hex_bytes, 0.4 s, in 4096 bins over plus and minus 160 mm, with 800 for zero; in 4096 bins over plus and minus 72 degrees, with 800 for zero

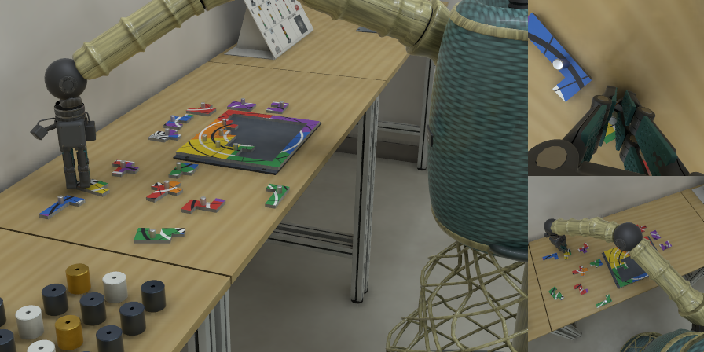R -422 719 1522, 0 100 -1, -18 1 98, 11. Base. Camera 747, 0 43 90, 100 1 0

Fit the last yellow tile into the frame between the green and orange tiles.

7F68016BF8017FF808EFD800800800
